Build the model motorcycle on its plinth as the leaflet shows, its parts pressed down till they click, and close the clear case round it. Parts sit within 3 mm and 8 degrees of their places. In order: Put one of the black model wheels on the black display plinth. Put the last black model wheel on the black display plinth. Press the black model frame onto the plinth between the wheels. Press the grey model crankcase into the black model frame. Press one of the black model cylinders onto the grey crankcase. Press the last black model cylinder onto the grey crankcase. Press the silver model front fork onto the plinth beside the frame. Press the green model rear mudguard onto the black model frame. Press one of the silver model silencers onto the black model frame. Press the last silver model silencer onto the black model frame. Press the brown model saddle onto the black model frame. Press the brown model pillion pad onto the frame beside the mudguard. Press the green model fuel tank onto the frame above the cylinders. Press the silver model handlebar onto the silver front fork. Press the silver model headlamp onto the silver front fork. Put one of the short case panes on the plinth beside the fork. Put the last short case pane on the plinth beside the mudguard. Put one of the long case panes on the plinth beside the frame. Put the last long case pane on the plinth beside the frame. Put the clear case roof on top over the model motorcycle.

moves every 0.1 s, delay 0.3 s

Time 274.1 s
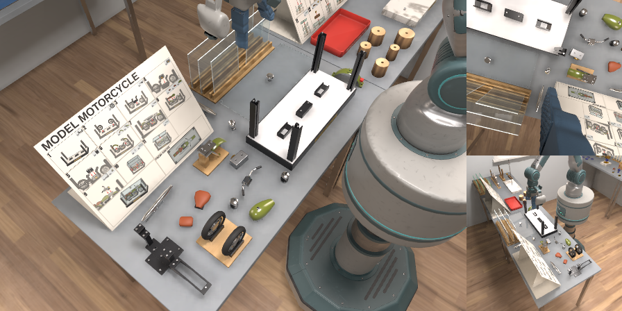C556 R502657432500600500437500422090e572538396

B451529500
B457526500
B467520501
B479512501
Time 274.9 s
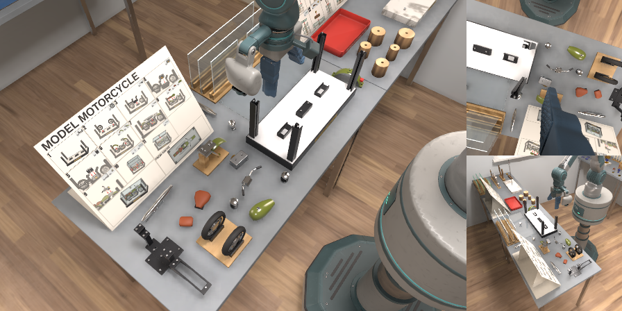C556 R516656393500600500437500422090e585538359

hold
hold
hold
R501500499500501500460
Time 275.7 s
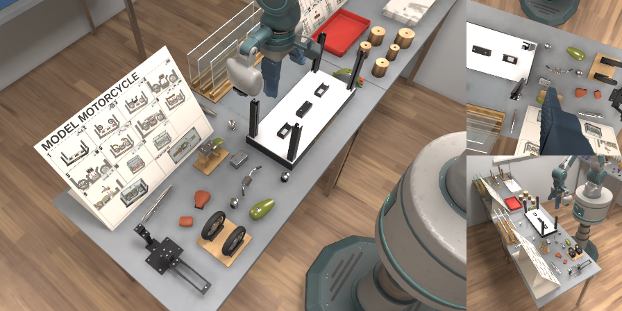C556 R516657393500600500437500423090e586538358

R482531455500534500500
R481534453500536501500
R481537454500537501460
R482539455500536501481
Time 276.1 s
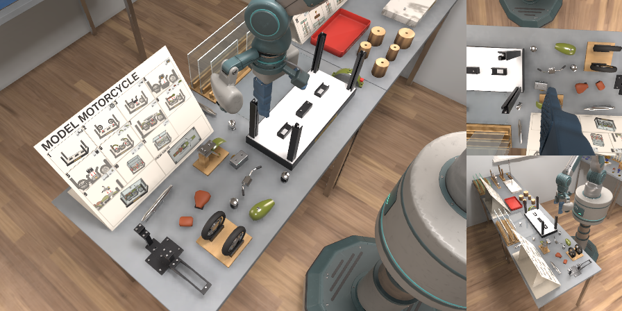C556 R512664382500600500416501445090e580540356

R483541457500534501500
R483541458500534501500
R482538457500535501500
R482533457500534501500
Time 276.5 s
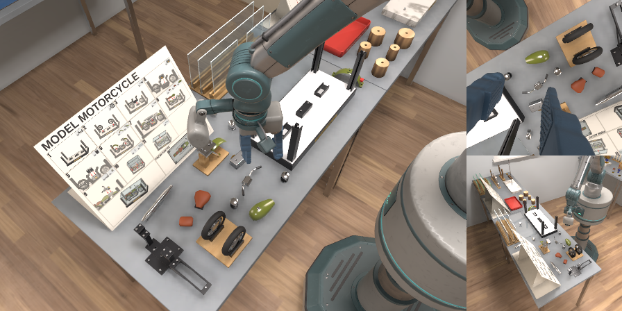C556 R503681363501600501400501496050e566547350

R486531464500528502500
R490530475499520502500
R495529487499511501500
R498525496
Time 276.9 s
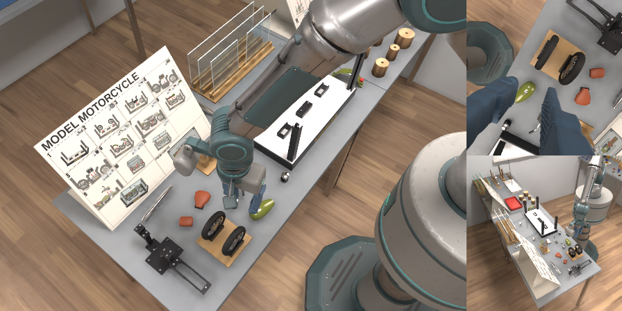C556 R495698344501600501411501546034e552558342

R501515499500501501500
hold
hold
hold
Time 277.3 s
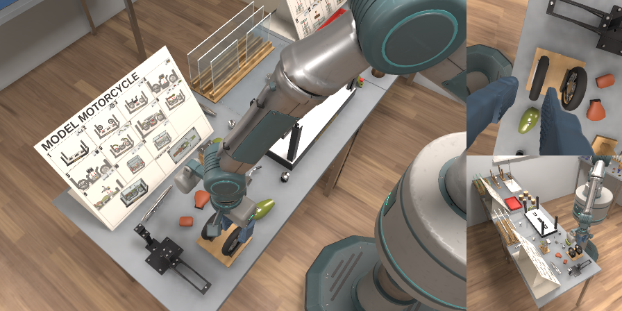C556 R492711337501600500422501562034e543567338

R500508500499500500497
R499517498499500500497
R500522498500500500497
R501519499
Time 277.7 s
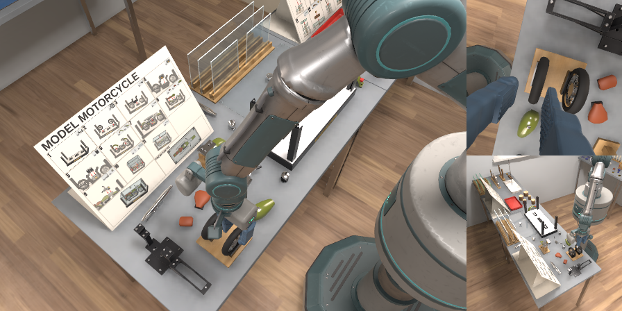C556 R492712337500600500422500563034e543567338

R503512499
R504506498
hold
hold
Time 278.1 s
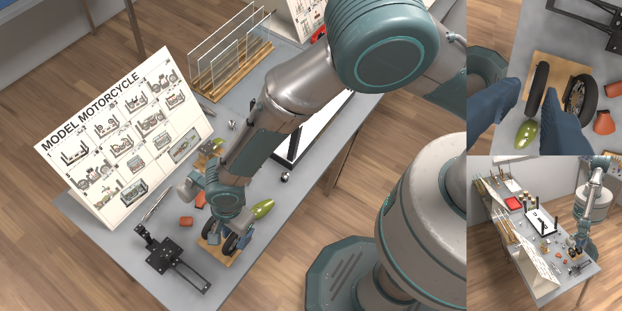C556 R491720336501600500422500563031e538574337

hold
R501498500500500500477
hold
hold
R502499500
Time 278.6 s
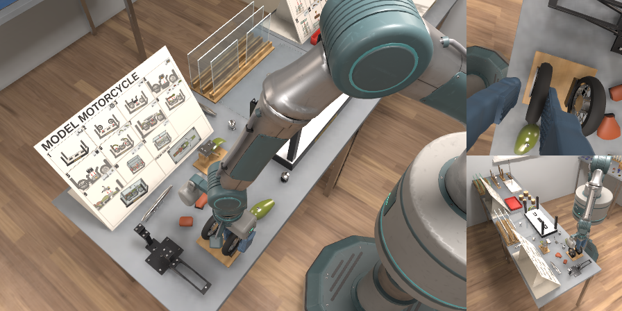C556 R492722336500600500422500563031e538575337

hold
hold
hold
hold
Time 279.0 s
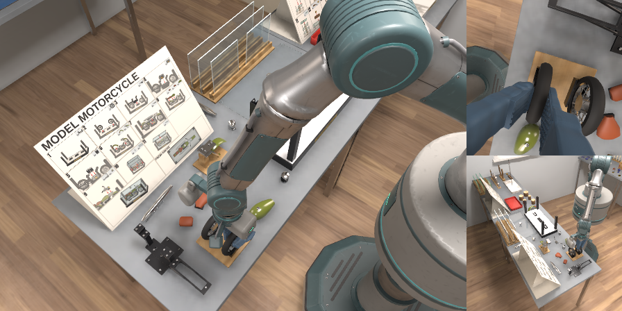C556 R492722336500600500422500563015e538575337

R502486501
R503473503
R506466511
R511469522
R516473535
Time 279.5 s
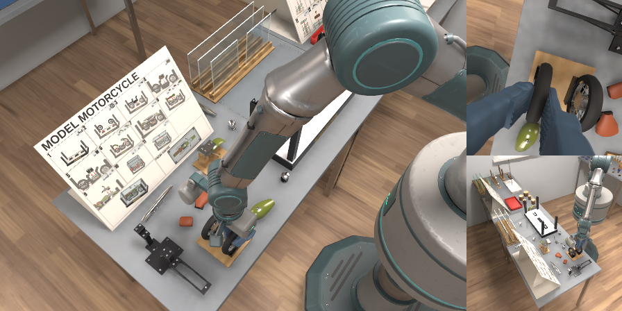C556 R492719336500600500422500563015e539573337

R520476544
R522477549
R524476551
R525476552
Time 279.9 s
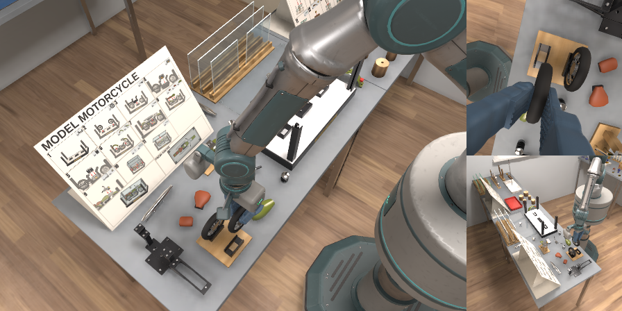C556 R497707347500600500422500563015e547563343

R525476552501499500500
R524477552
R524477553
R525478553
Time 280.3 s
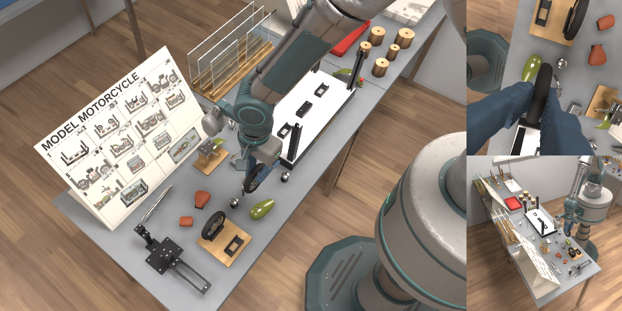C556 R507697369500600499422500563015e557555355

R525481554
R525488555
R525497555
R524510552
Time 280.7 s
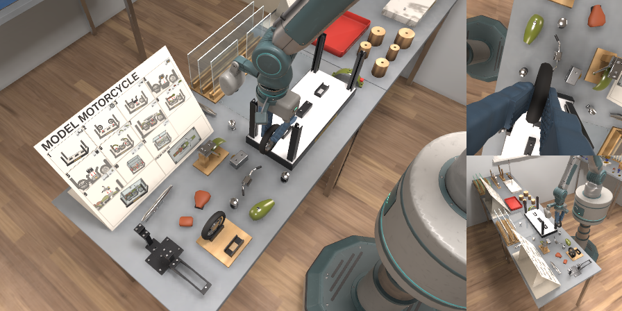C556 R517688392499600499422500562015e568549365

R522521547501499500500
R517533535
R511540522
R505538510
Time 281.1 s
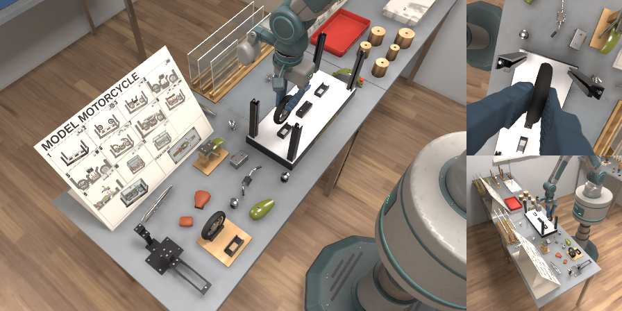C556 R527689414499600499422500562015e574549376

R502529503
R501515499
R501504498500500500500
R500499499
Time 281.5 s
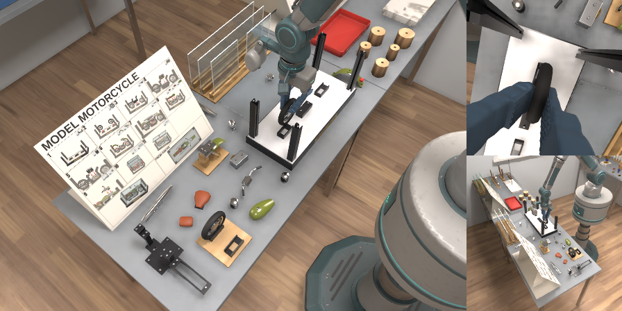C556 R531705423500600500421500561015e570559388

hold
hold
hold
hold
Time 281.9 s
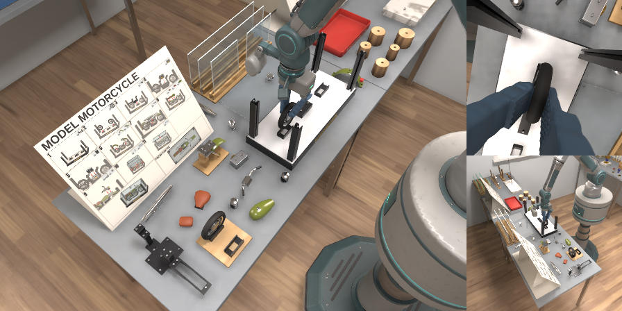C556 R531707423500600500421500561015e568562390

R500499499
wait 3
R501508498500501500500
R501517498500502499500
R501517499
R501512499
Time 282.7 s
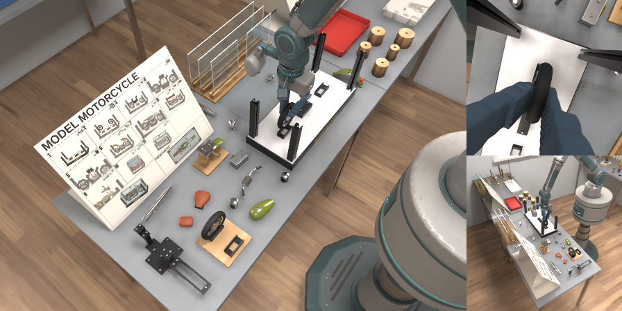C556 R531708423500600500421500561015e567562390

R501509499
R501507499
R501504499
hold
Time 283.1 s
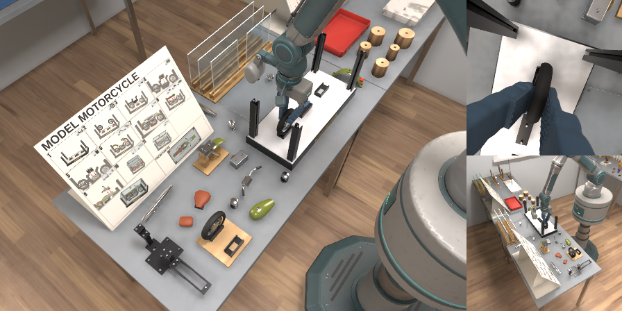C556 R531714423501600500422501563015e564566392

hold
R501504499500500501514
R501504499500500501512
hold
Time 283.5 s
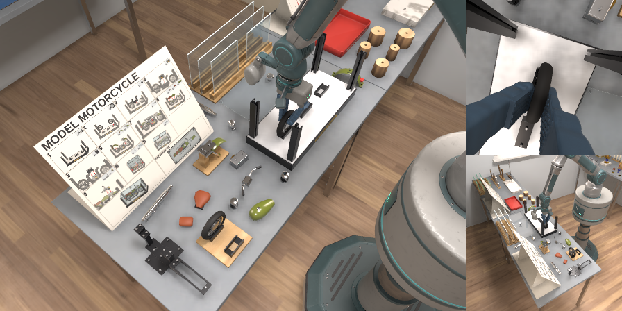C556 R531715423501600500422501563015e564567393

hold
R500497500
R497494502
R496489503
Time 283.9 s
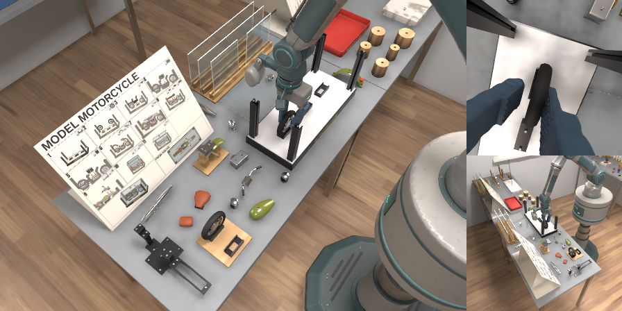C556 R531717423500600500422500563027e563568393

R498482501
R500470499
R500457498
R495450492500500500507
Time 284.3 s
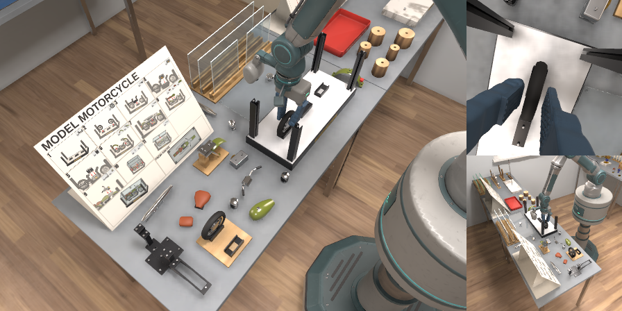C556 R530714424500600500422500563027e564567393

R489450483
R482458472
R476471462500500499500
R471486455
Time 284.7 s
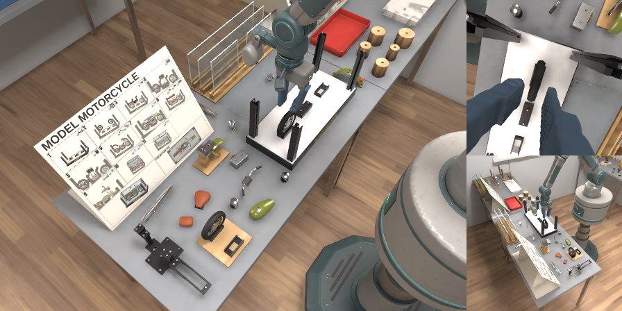C556 R528696421500600500422500563027e570557386

R468498452
R467507450
R467512449
R467515449499501501500
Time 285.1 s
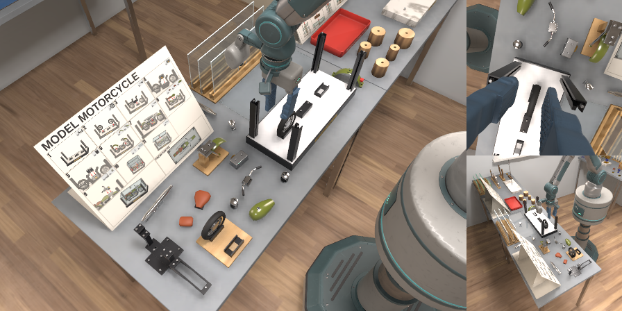C556 R517686405501600501422500563034e571550373

R467517449
R467518450
R467518450
R468518450500500501500
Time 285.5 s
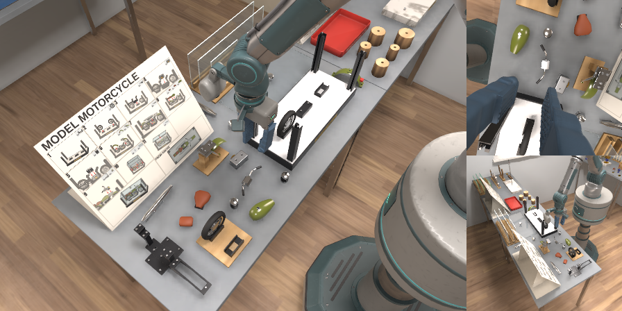C556 R503691383501600500423500564034e561553363

R468518450
R471519454
R475520462
R483522474
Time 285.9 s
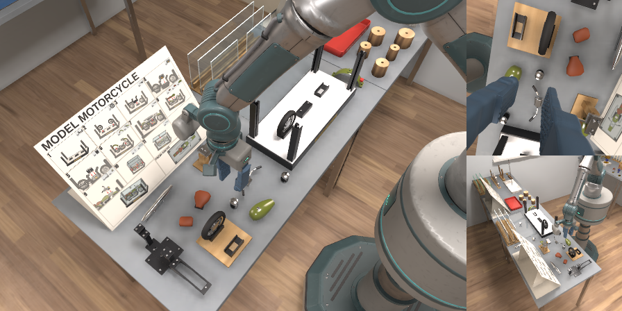C556 R488699361501600501423500564034e550561353

R492524487
R498520496
hold
R501501500
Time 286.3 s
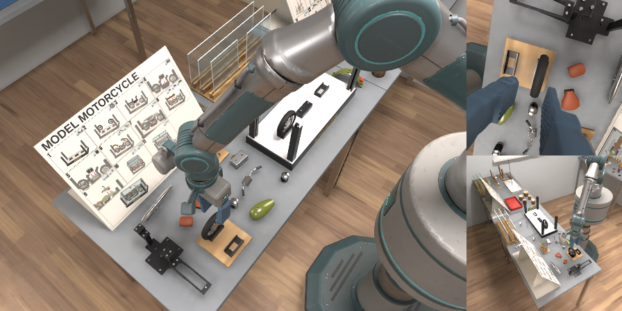C556 R479708347501600501423500564034e541570344

hold
hold
hold
hold
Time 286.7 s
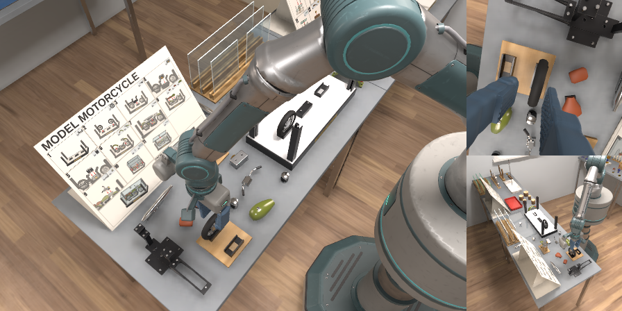C556 R478712346500600500423500564034e538574343

R502498501
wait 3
R501508501500499500497
R501518501500498500497
R501522501500498500497
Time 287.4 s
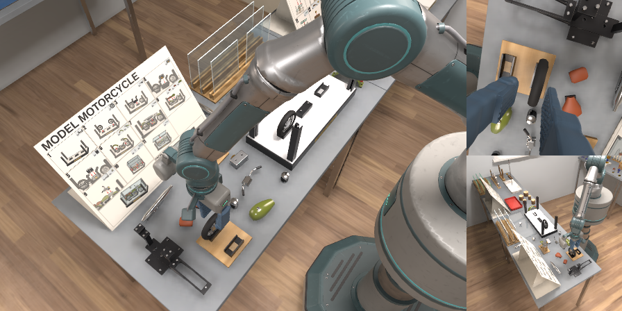C556 R478712347500600500423500564034e538574344

R501519500
R503513499
R505506498
hold
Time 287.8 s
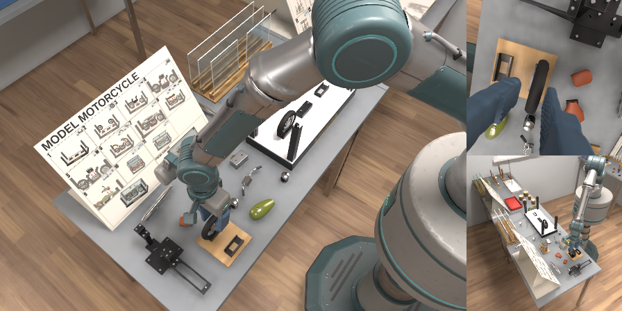C556 R478719347500600500422500562031e535579344

hold
R501499500
R501499500500500500477
hold
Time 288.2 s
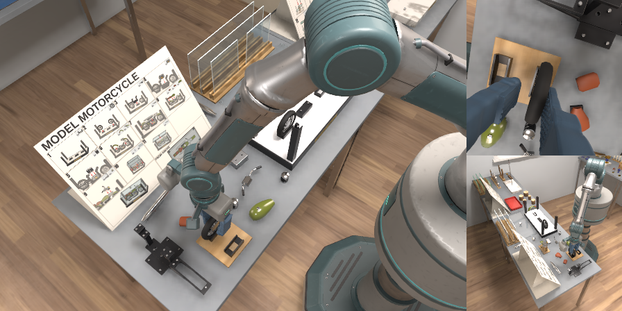C556 R479723346500600500422500562031e534581344

hold
hold
hold
hold
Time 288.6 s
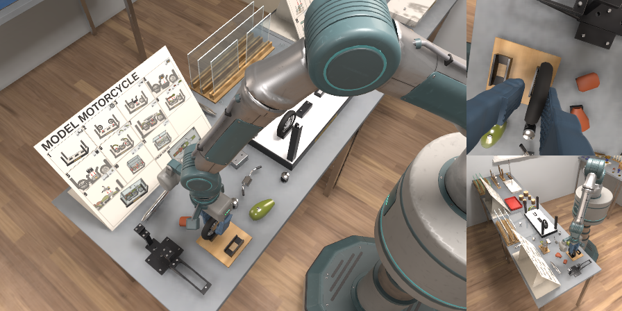C556 R479723346500600500422500562017e534581344

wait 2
R502486501
R503473503
R510468513
R520471525
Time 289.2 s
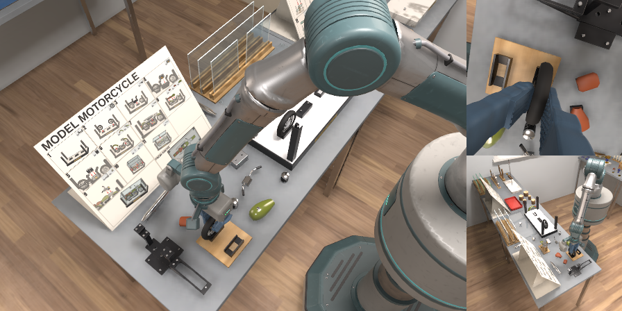C556 R479723346500600500422500562015e534581344

R527474536
R532475543
R534476545
R535477545
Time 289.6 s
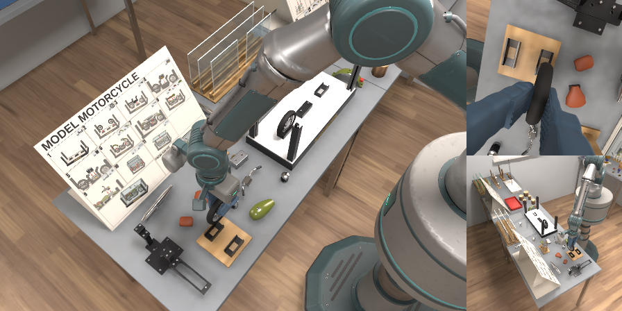C556 R484710354500600500421500562015e540571347

R535477546
R534477546
R534478546500501500500
R535480547
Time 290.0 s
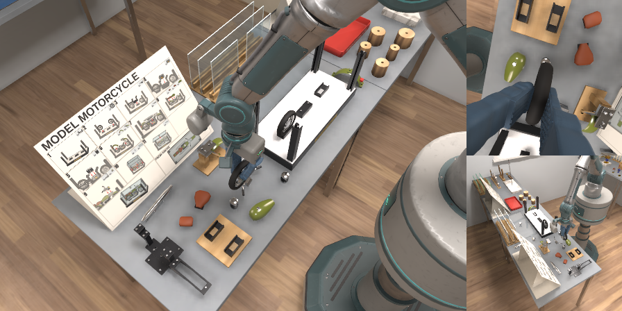C556 R499701373499600500421500562015e551561357

R536483548
R536486548501500499500
R536489549
R536492549
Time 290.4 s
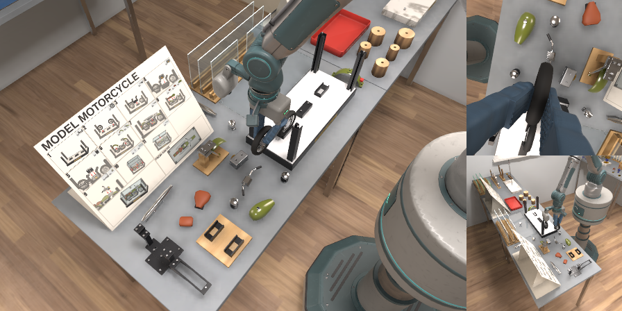C556 R513692393499600499422499563015e564553367

R537496549
R537499549
R537502549
R536506549
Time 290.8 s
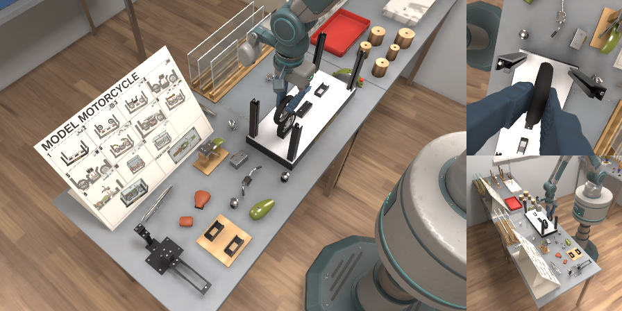C556 R529688414499600500422500563015e574549376

R535510549
R535514548501500500500
R535518547
R534521545
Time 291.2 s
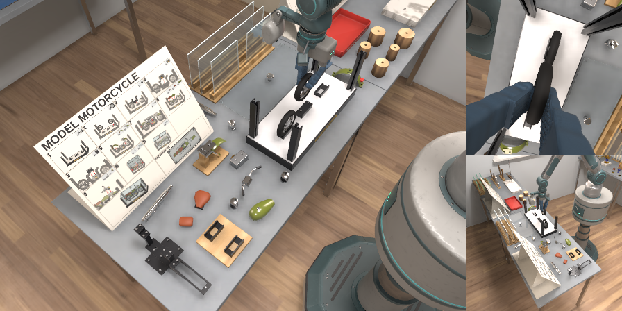C556 R544690435499600500422500563015e581551388

R530522541
R525522534
R516522521
R507521509
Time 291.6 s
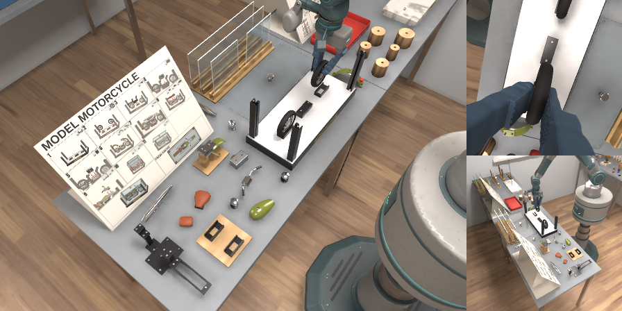C556 R559698455499600500422499563015e587559402

R501513501
R500504499
hold
hold
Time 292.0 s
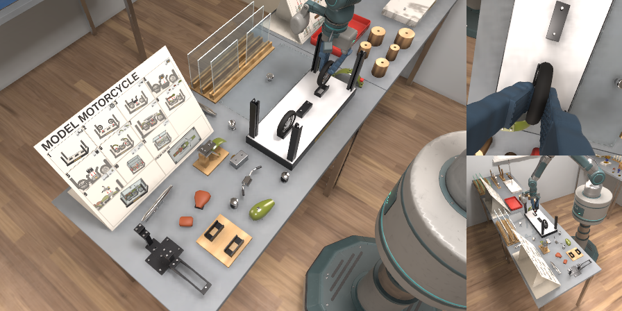C556 R565708463499600500422499563015e589567411

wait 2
R499498498
hold
R499499498
hold
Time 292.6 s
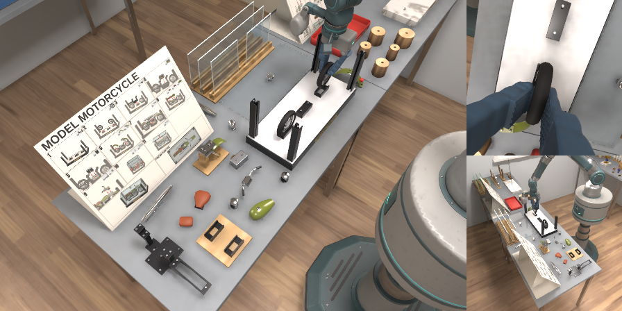C556 R565708463499600501422499563015e589568412

hold
hold
R501507499
R501515499
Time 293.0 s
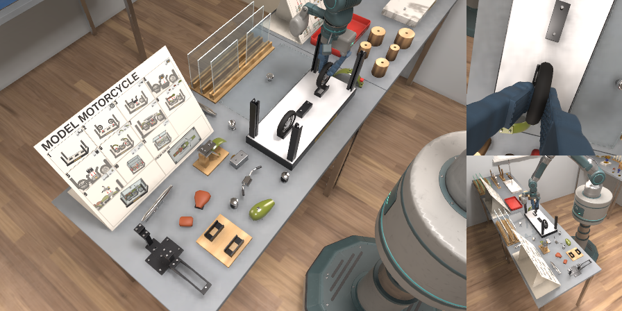C556 R564708463499600500422499563015e589568412

R501515499
R501510499
R501508499
R500507499
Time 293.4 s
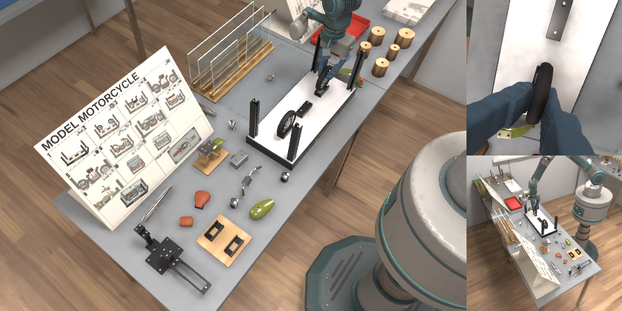C556 R564713463499600500422499563015e588570413

R500504498
hold
R500501498500500500500
hold
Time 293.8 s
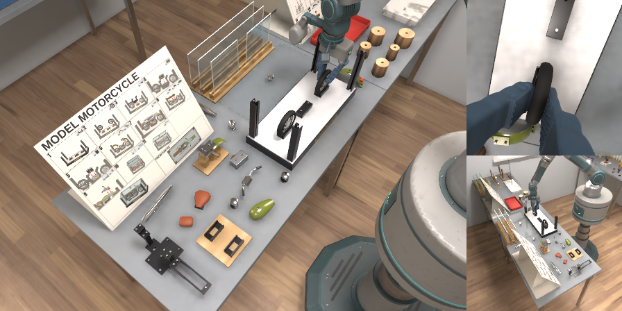C556 R564716463500600500422499563015e587573415

hold
R500502498500500500514
R500502498500500500512
hold
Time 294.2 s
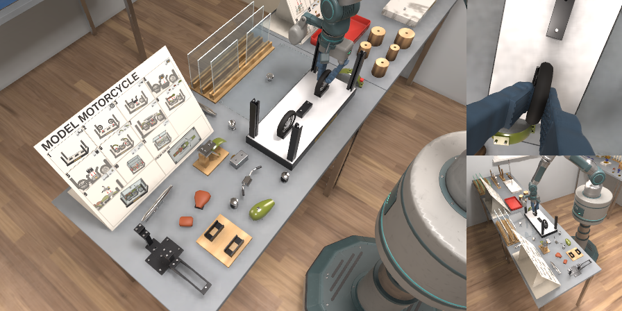C556 R564716463500600501422500563015e587573415

hold
hold
R501497498
R500497499
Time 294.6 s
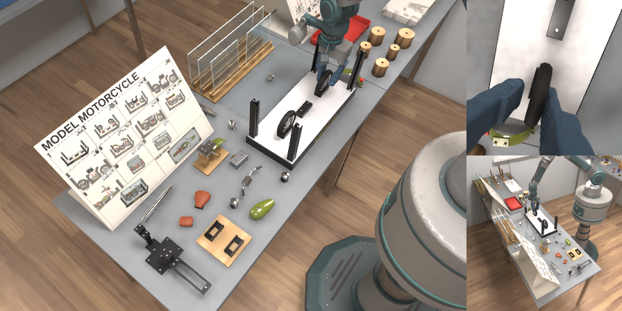C556 R564717463500600500422500563027e587574416

R498497501
R496495502
R497487501
R498478500
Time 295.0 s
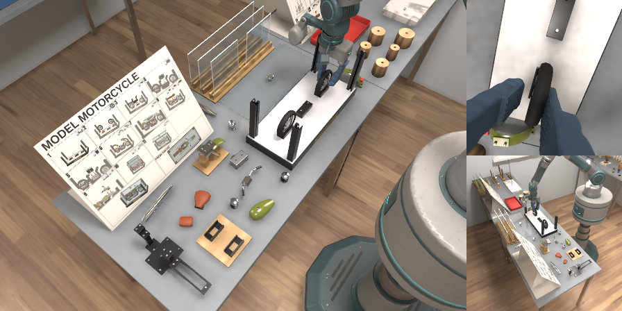C556 R564717463500600501422500563027e587573416

R498470496500499500500
R495467492500498500509
R485472480500494500500
R474480467500490500500
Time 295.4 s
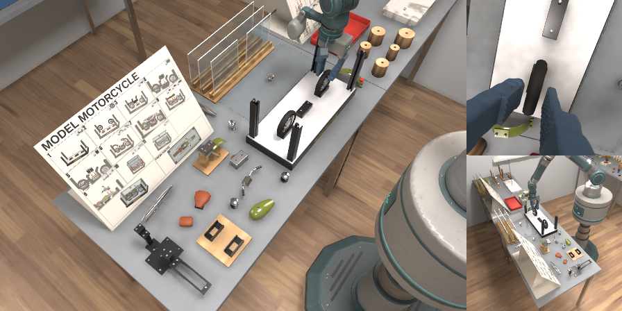C556 R563711464500600501422500563027e587571414

R467484457500487500500
R464484453500485500500
R464484452499484500500
R463485452499484500500
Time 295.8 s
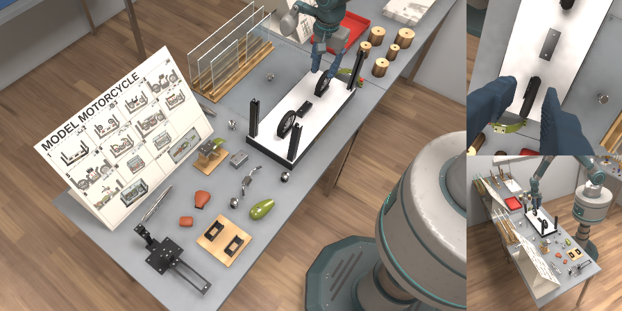C556 R555700454500600501416499554036e586562405

R463485452499485500500
R463485452499485500500
R462486452499485501500
R463488451499485501500
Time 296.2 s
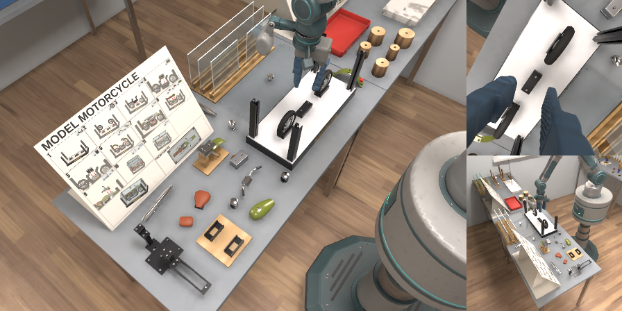C556 R539694434500600501406500533036e579555391

R463492451499484500500
R462496451499484500500
R461502452499484500500
R462507452499485501500
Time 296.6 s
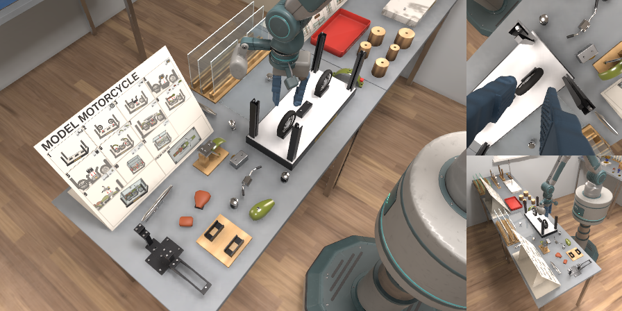C556 R523689413500600501401500511036e572551378

R463510452499485501500
R463511452499485501500
R463512452499484501500
R463513453499484501500
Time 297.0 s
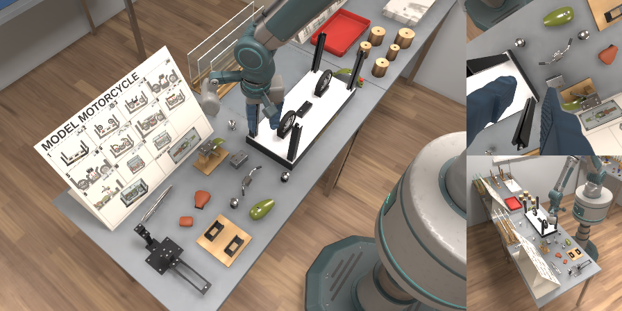C556 R506690393500600501401500488036e563553368

R463513453499485501500
R463513453499485500500
R463513453499485500500
R463514453499485501500
